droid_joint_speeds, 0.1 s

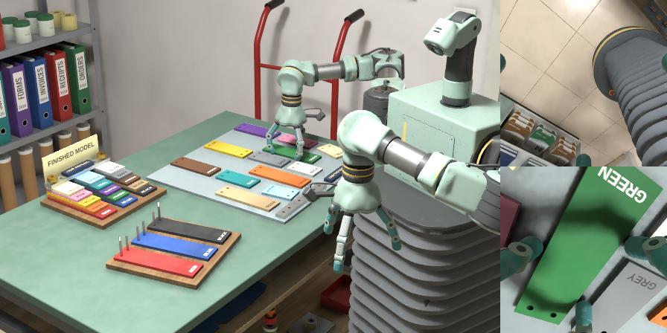R joints 91 138 -96 112 -121 101 100, 39 -625 867, 5 2 -100, 92 39 6, 83, tips 0 -49 147, 43 25 147, -43 25 147. L joints 108 36 -85 111 -113 123 -56, 427 149 1050, 0 0 -100, 0 -100 0, 142, tips 0 82 147, 71 -41 147, -71 -41 147. Torso joints 309. Base. Camera 1285 1147 1840, -48 -77 -43, -85 53 -1

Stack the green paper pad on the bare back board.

[0.00, 0.00, -0.01, -0.01, 0.00, -0.01, -0.01, 0.41, 0.000, 0.000, 0.000, 0.000, 0.000, 0.000, 0.000, 0.000, 0.000, 0.00, -0.01, 0.00, 0.00, 0.00, 0.00, 0.00, 0.00, 0.000, 0.000, 0.000, 0.000, 0.000, 0.000, 0.000, 0.000, 0.000, 0.000, 0.000, 0.000, 0.00]
